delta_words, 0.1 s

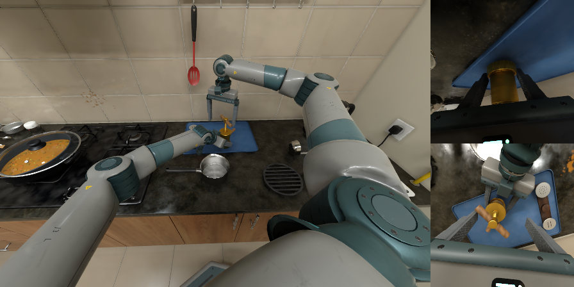R 33 426 626, -1 100 1, -90 -1 43, 120. L 54 574 624, 45 68 58, -79 0 61, 72. Head -33 43. Camera 604, 0 69 73, 100 0 0

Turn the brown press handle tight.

R left 32 down 1 near 21 tipnear 1 ccw 4 L up 1 tipaway 0 close 10
